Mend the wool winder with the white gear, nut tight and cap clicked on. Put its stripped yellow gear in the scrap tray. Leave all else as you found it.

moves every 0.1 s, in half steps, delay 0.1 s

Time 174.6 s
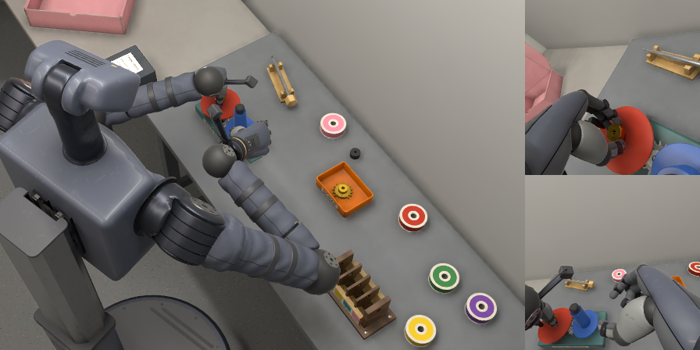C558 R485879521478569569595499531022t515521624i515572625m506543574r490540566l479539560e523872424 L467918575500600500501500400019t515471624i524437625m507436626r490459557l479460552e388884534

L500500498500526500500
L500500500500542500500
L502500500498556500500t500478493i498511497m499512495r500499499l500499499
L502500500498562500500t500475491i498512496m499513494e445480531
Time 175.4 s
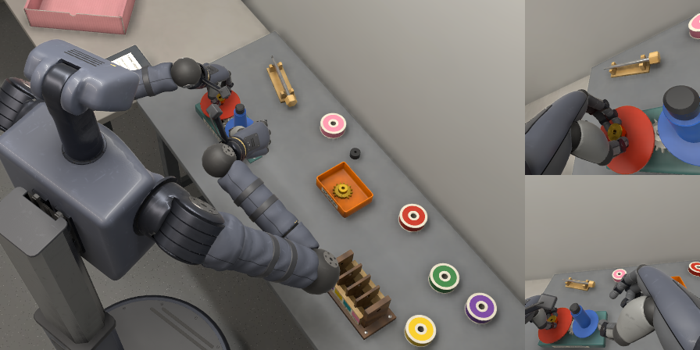C558 R485879522478569569595499531022t515521624i515572625m506543574r490540566l479539560e523872424 L466918575500600500443500418018t522470624i525436626m505439625r490457556l478458551e373880542

Lt492473490i497515495
L502500498500500500500
Lt491472489
hold
Lt490472489
hold
L502500498500502500500t495486496i499508498m501506498
L504500498500504500500t501500500i500501500m500501500
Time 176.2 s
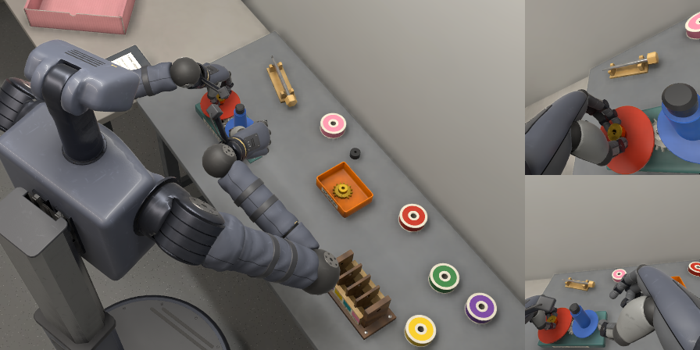C558 R485879521478569569595499531022t515521624i515572625m506543574r490540566l479539560e523872424 L466918575500600500442500418018t520471624i524436626m505439625r490457556l478458551e372879542

L504500498498508500500t501501500i500499500m500499500
L504500496498508500500t500502500i500497500m500497500
L502500498500508500500t500503499i500496499m500497499
L500500500500508500500t498507500i500493500m500492499r500501502l500501501
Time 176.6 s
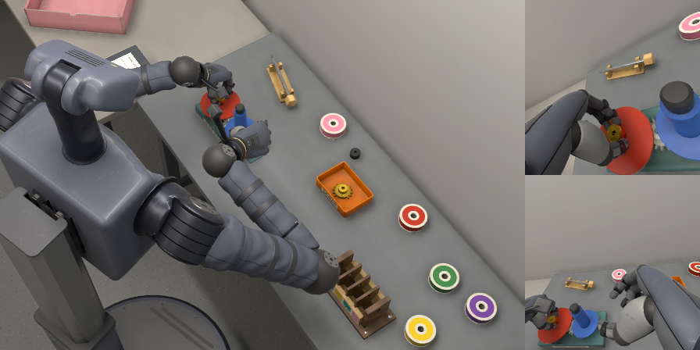C558 R485879522478569569595499531022t515521624i515572625m506543574r490540566l479539560e523872424 L467918575500600500438500422024t521473625i524434626m505435626r490457556l478458551e372879543

L498494500t496506500i500493500m501490499r500503503l501502505
L498484502500502500500t496504500m501493500r500502506l500501503
L498468502t497501500m501498500r500501504l501501505
L496452502t498500500l501501504
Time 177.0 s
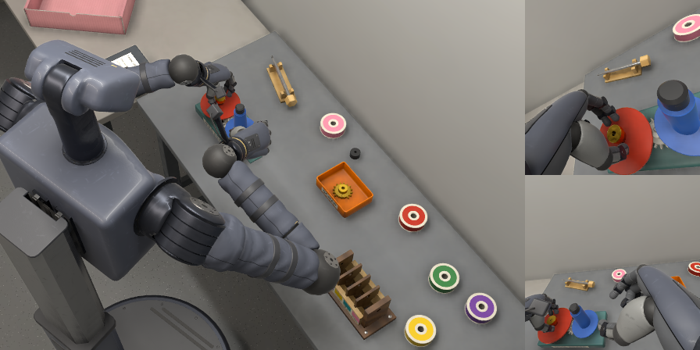C558 R485879521478569569595499531022t515521624i515572625m506543574r490540566l479539560e523872424 L467916575500600500435500424038t518479624i524427626m506426625r490460560l478460554e371878544

L478444504r500500502
L450444509t499500500r500500502l500501502
L436448513r500500502
L436454513r500500502l500500501
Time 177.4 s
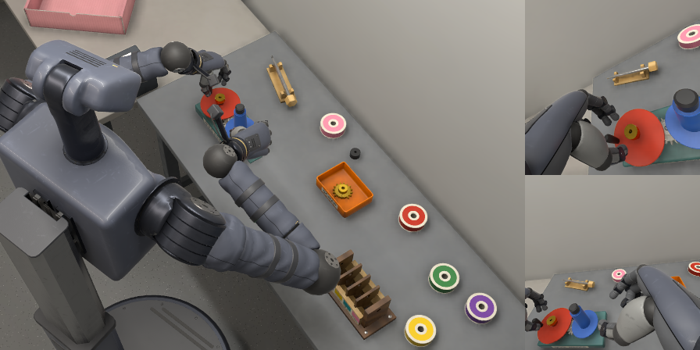C558 R486879521478569569595499531022t515521624i515572625m506543574r490540566l479539560e523872424 L462905576500600500435500424038t516480624i524426626m506426625r490460563l479461558e367875547

L448466511r500500502
L468478507r500500502
L484488504
hold
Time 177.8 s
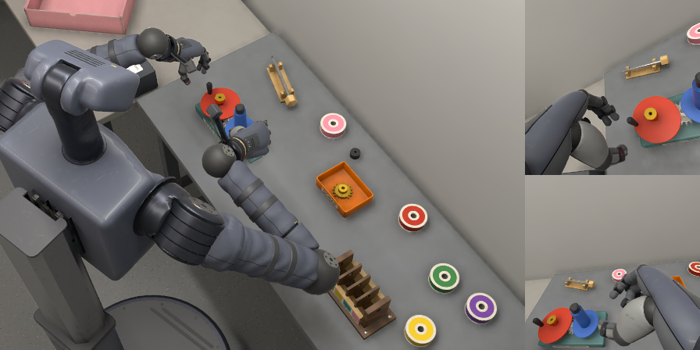C558 R485879521478569569595499531022t515521624i515572625m506543574r490540566l479539560e523872424 L450897578500600500435500424038t515480624i524426626m506426625r490460566l478461559e357871549

hold
hold
hold
hold
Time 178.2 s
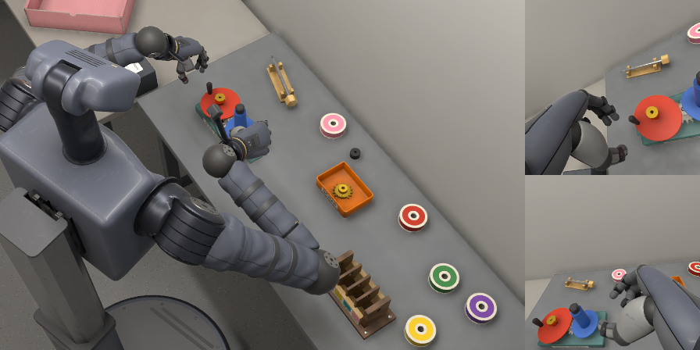C558 R485879521478569569595499531022t515521624i515572625m506543574r490540566l479539560e523872424 L450897578500600500435500424038t515480624i524426626m506426625r490460566l478461559e356870549

hold
hold
hold
hold
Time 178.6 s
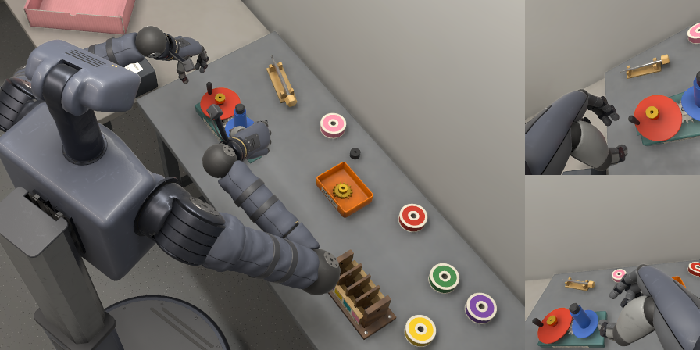C558 R485879521478569569595499531022t515521624i515572625m506543574r490540566l479539560e523872424 L450897578500600500435500424038t515480624i524426626m506426625r490460566l478461559e356870549

done
